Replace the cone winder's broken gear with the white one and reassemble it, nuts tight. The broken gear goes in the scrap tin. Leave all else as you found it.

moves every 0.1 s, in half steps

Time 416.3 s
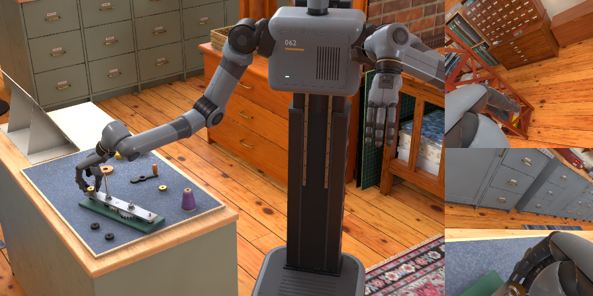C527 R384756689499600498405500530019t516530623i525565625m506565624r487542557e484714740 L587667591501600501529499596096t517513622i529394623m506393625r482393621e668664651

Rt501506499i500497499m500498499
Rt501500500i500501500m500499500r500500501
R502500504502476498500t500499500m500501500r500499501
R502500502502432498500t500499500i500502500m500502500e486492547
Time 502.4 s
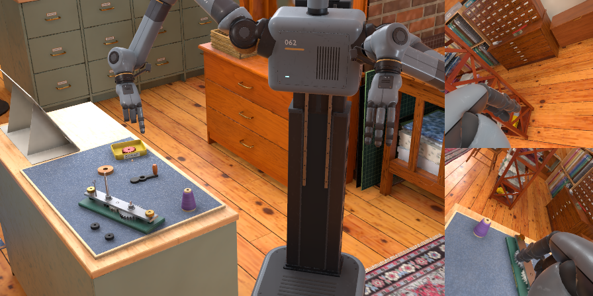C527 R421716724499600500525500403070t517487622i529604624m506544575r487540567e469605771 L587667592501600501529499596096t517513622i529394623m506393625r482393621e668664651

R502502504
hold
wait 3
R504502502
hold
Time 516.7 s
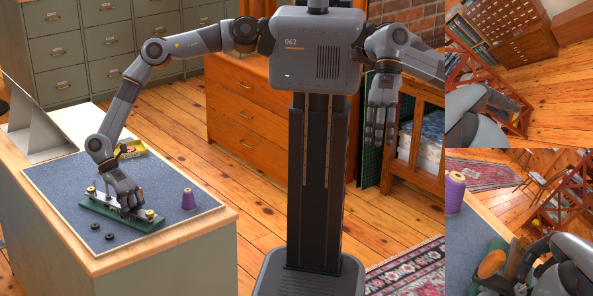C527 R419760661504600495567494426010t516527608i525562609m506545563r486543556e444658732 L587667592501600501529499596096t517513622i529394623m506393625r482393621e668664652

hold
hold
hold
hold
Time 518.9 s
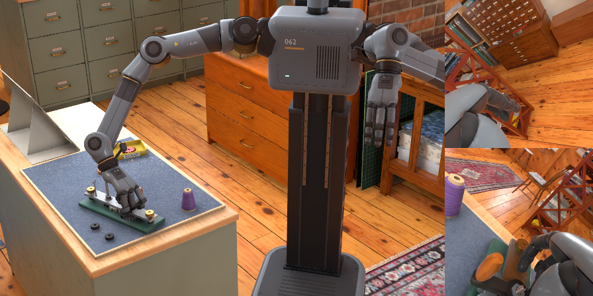C527 R419759661504600495567494426028t517515608i527577609m506544575r487540566e444657732 L587667592501600501529499596096t517513622i529394623m506393625r482393621e668664652

R502456504
R504444504
R504442504
R502446504
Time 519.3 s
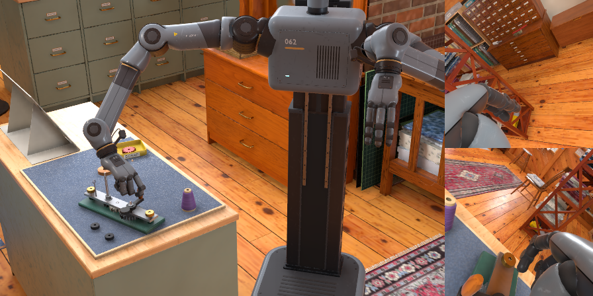C527 R419746661504600495567494426028t517515608i527577609m506544575r487540566e443649736 L587667592501600501529499596096t517513622i529394623m506393625r482393621e668664652

R502460504
R502472504
R502486504 L502502504
hold
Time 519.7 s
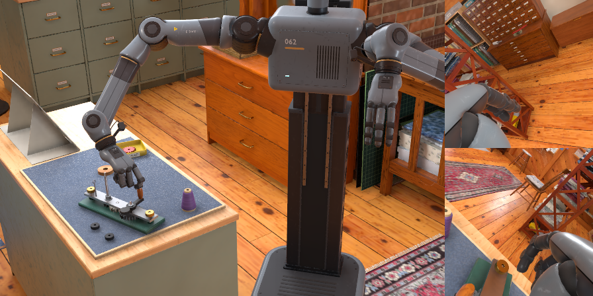C527 R419740661504600495568494426028t517515608i527577609m506544575r487540566e443645739 L587667592501600501529499596096t517513622i529394623m506393625r482393621e668664652

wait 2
Rt500500501i500501502
Rt500496507i500507509
Rt500487514i501517515
Rt500476513i502522512
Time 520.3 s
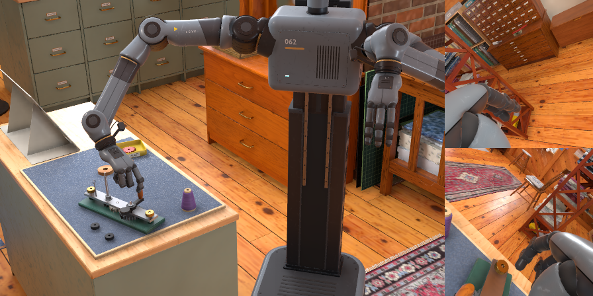C527 R420741661504600495568494426043t517508619i528590622m506544575r487540566e443645738 L587667592501600501529499596096t517513622i529394623m506393625r482393621e668664652

Rt500476507i501517506
Ri501510500
Ri500505499
hold
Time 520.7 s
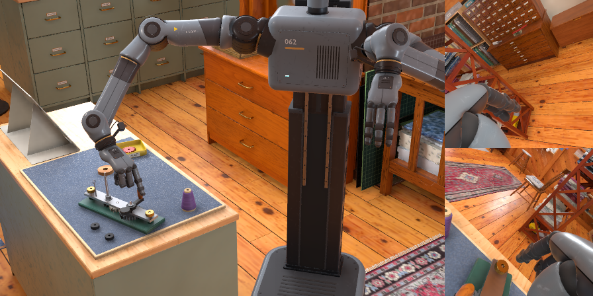C527 R420741661504600495568494426069t517488622i529603625m506544575r487540566e443645738 L587667592501600501529499596096t517513622i529394623m506393625r482393621e668664652

hold
hold
R502484504
R502464504
R502442506
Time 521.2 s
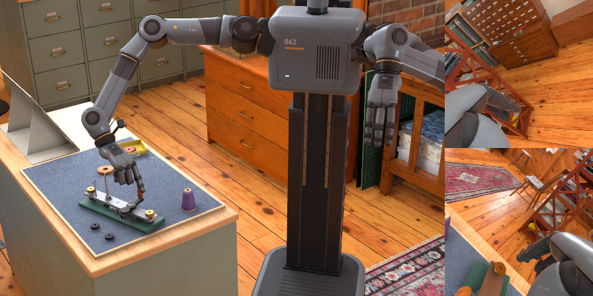C527 R419737661504600495567494426070t517487622i529604624m506544575r487540566e443642740 L587667592501600501529499596096t517513622i529394623m506393625r482393621e668664652

R501432512502494500500t500508502i500497501
R489444533506474498500t500514502i499492501
R479466558508452495500t500515501i499489500
R472488572512440495500t500505500i499490500
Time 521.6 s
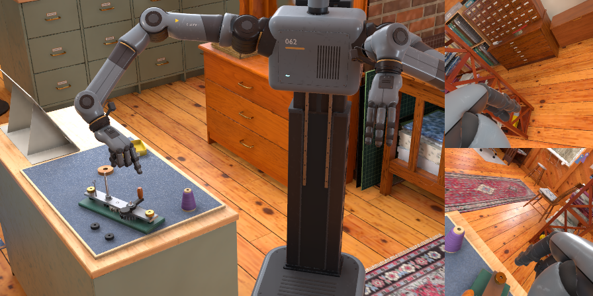C527 R417725668505600499580495440054t517499624i528596627m506544575r487540566e444639741 L588667592501600501529499596096t517513622i529394623m506393625r482393621e668664652

R470502579514436497500t500503499
R472506580514434499500t500505500i500502499
R474506580514434499500t501514500i500495500m500500498r500500498
R476508580514434501500t500502501i500501500m500500501r500500501
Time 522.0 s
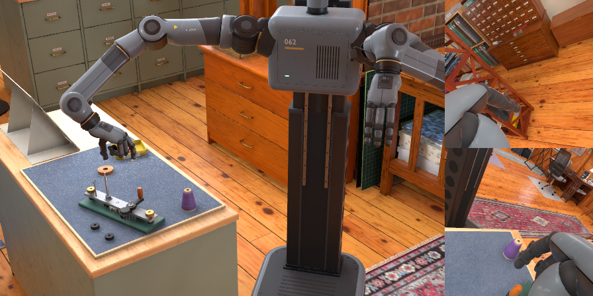C527 R410725685504599511599498485045t517506624i528591625m506544574r487540566e443643735 L587667592501600501529499596096t517513622i529394623m506393625r482393621e668664652

R476510580514432505500t500508500i499491500m500500499r500500499
R474516582515432507500t499494500i500500499m500500501r500500501
R474524582513434507500e502502474
R474534582511434507500
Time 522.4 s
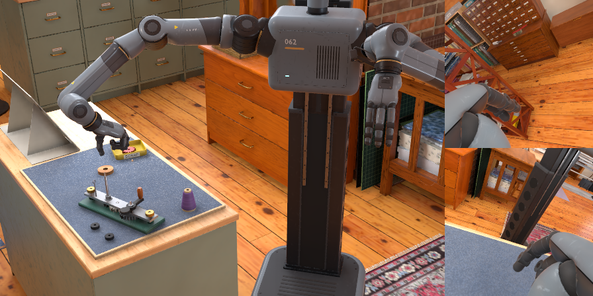C527 R404729702491598519594502534042t517507624i527587625m506544575r487540566e443642734 L587667592501600501529499596096t517513622i529394623m506393625r482393621e668664652

R474542582511434509500i500502500
R474550582509434511500
R475552584507434511500
R475554584507434511500
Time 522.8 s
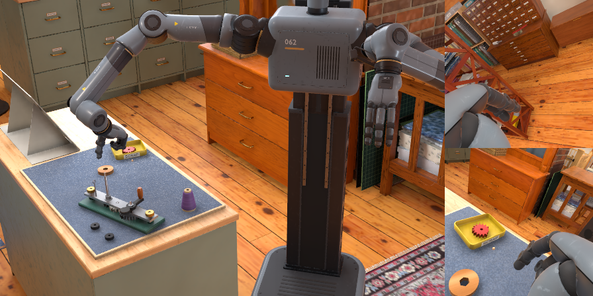C527 R397739720474595516566505575046t516504624i527589625m506544575r487540566e444639739 L587667592501600501529499596096t517513622i529394623m506393625r482393621e668664652

R475554584505434514500
R474552582503436514500
R478552576501442512500
R485558557499456508500
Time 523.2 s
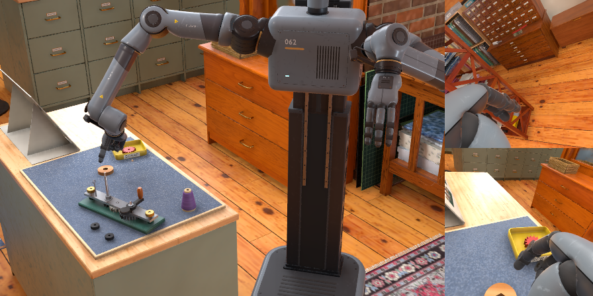C527 R391751737459591503525507597046t516504624i527589625m506544575r487540566e445637746 L587667592501600501529499596096t517513622i529394623m506393625r482393621e668664652

R491560537498472504500
R497552518500486502500
R501538508500494502500
R502520504
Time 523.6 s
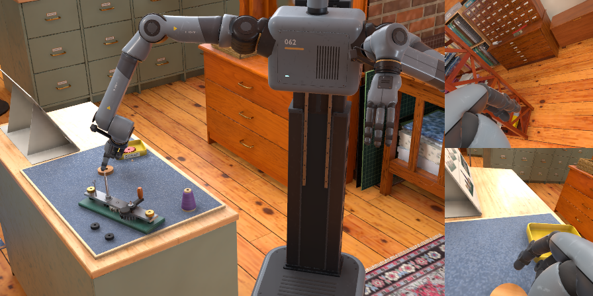C527 R389762741457590498511508599046t516504624i527589625m506544575r487540566e444642743 L587667592501600501529499596096t517513622i529394623m506393625r482393621e668664652

hold
hold
hold
R502510500
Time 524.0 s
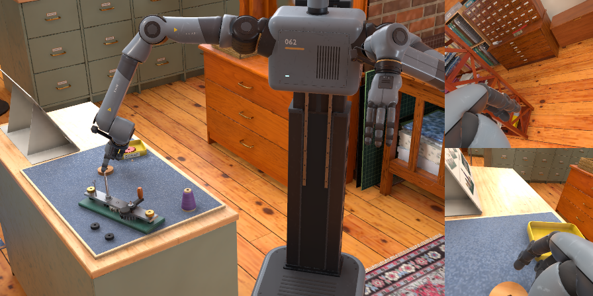C527 R389762741457590497511508599046t516504624i527589625m506544575r487540566e444643743 L587667592501600501529499596096t517513622i529394623m506393625r482393621e668664652

R502518498
R502520500500498500500
R502516502
R502510502
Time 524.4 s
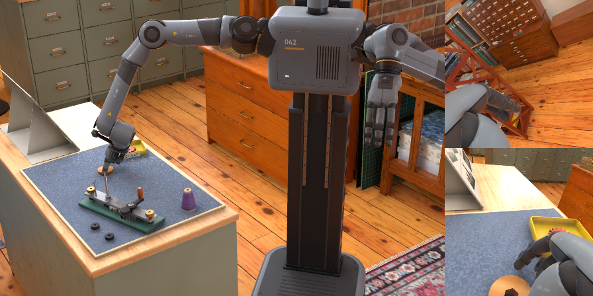C527 R389765741457590497510508599046t516504624i527589625m506544575r487540566e443646741 L587667592501600501529499596096t517513622i529394623m506393625r482393621e668664652

hold
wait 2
R502502502
R502504502
R502506502
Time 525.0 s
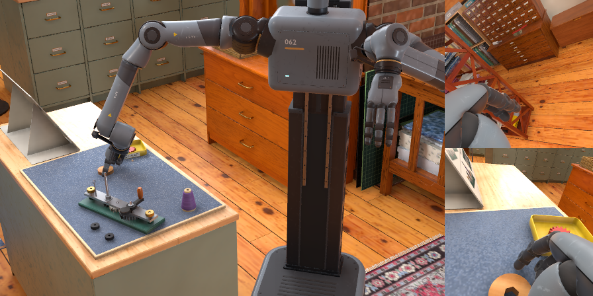C527 R389767741457590497510508599046t516504624i527589625m506544575r487540566e443646741 L587667592501600501529499596096t517513622i529394623m506393625r482393621e668664652

R502506502
R502504502
R502504502
R502500502
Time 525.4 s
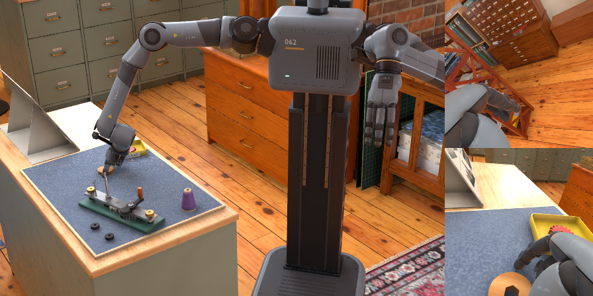C527 R389767741457590497510508599046t516504624i527589625m506544575r487540566e443647740 L587667592501600501529499596096t517513622i529394623m506393625r482393621e668664652

L502502504
hold
hold
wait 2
Rt500502500i499495500
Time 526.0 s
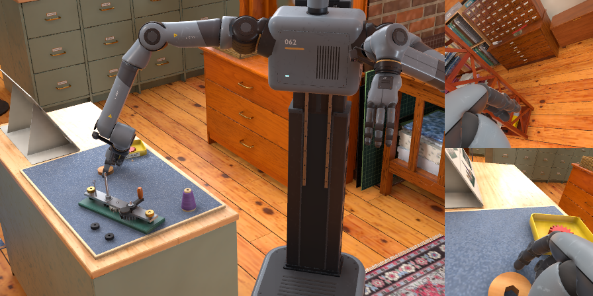C527 R389767741457590497510508599046t516504624i527589625m506544575r487540566e443647740 L587667592501600501529499596096t517513622i529394623m506393625r482393621e668664652

Rt500503500i499494500
Ri499494500
Rt500503500i499494500
Ri499495500
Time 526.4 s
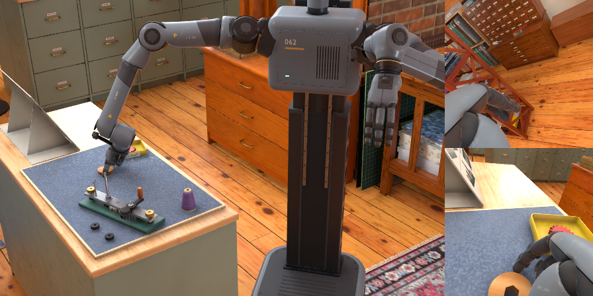C527 R389767741457590497510508599040t516507624i527582625m506544575r487540566e443647740 L587667592501600501529499596096t517513622i529394623m506393625r482393621e668664652

Rt500502500i499495500
Rt500502500i499495500
Rt500502500i499495500
Rt500499500i500499500
Rt501508500i500492499m500500498r500500499
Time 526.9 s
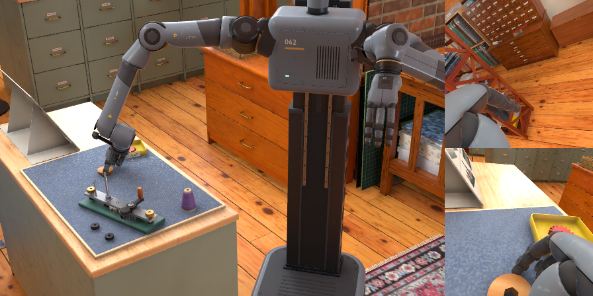C527 R389767741457590497510508599036t516508624i526577625m506544575r487540566e443647740 L587667592501600501529499596096t517513622i529394623m506393625r482393621e668664652

Rt501516499i499485497m500500497r500500497
Rt502520498i499482496
Rm500500497r500500497
Rt502521498i498480496m500500497r500500497
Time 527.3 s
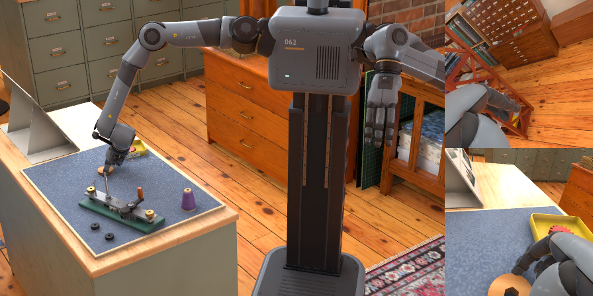C527 R389767741457590497510508599033t516510624i526576625m506544572r487540564e443647740 L587667592501600501529499596096t517513622i529394623m506393625r482393621e668664652

Rm500500497
Rm500500497r500500497
hold
R502494502t504521497m500500497r500500497
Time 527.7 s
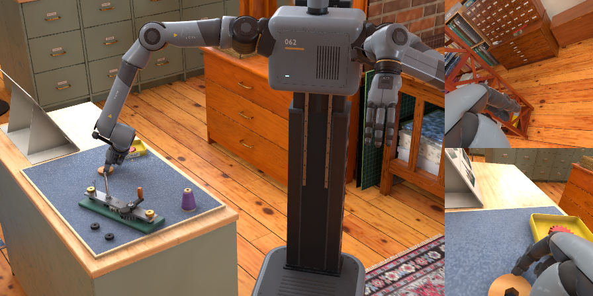C527 R389767741457590497510508599033t515510624i526575625m506544568r487540560e443647740 L587667592501600501529499596096t517513622i529394623m506393625r482393621e668664652

R502478500
R502460494m500500497r500501498
R507444481500498500500
R511436461500494500500
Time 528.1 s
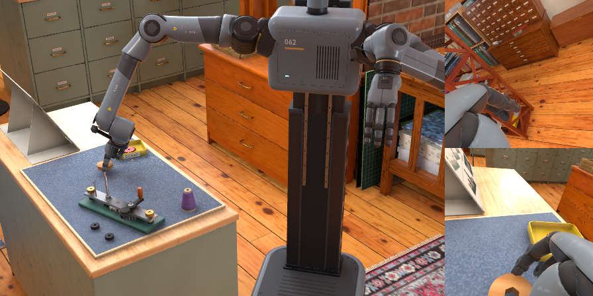C527 R390759738457590497510508599033t515511623i526576625m506544565r487541558e444640744 L587667592501600501529499596096t517513622i529394623m506393625r482393621e668664652

R515438437502490500500t505520498m500501498r500501499
R518442420502486500500
R519444412500486500500
R519442412500486500500
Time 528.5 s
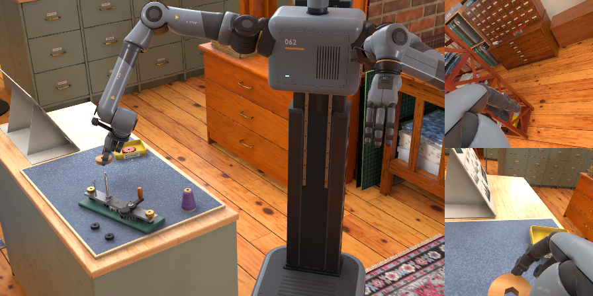C527 R393746722458591493500508600033t516511623i526576625m506545563r487542557e445634747 L587667592501600501529499596096t517513622i529394623m506393625r482393621e668664652

R521442410500486502500
R521442412500488502500
R521442412500486500500
R521448408500486500500
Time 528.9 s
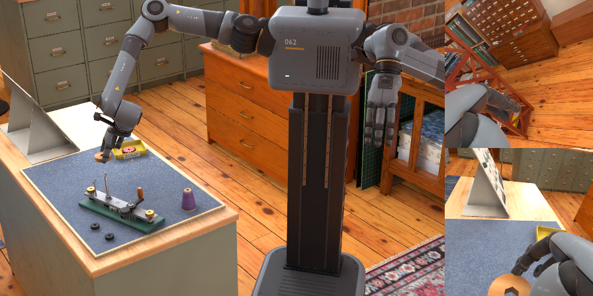C527 R397732702459591489490508599033t516511624i526576625m506545563r487542557e446631745 L587667592501600501529499596096t517513622i529394623m506393625r482393621e668664652

R521460406500486500500
R521478410500486500500
R518498424500488500500e496518420
R514514445500490500500e498520424
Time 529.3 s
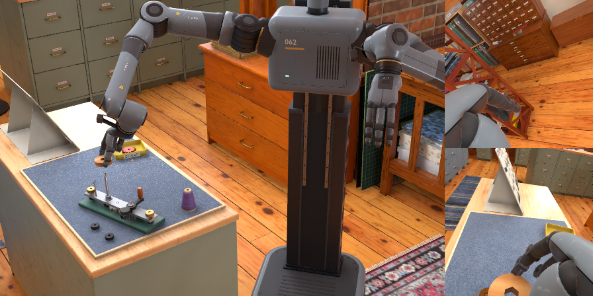C527 R402727683461591485480507598033t516511624i526576625m506545563r487542557e445632736 L587667592501600501529499596096t517513622i529394623m506393625r482393621e668664652

R506522471e498528446
R504524494e499526458
R502516504
hold
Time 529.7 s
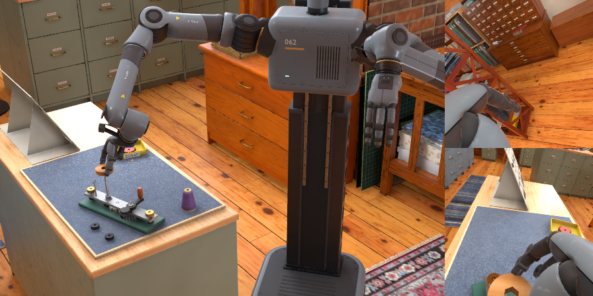C527 R402732678461591484478507597033t516511624i526576625m506545563r487542557e444635731 L587667592501600501529499596096t517513622i529394623m506393625r482393621e668664652

hold
hold
R504510506500506504500
R505522508500512504500
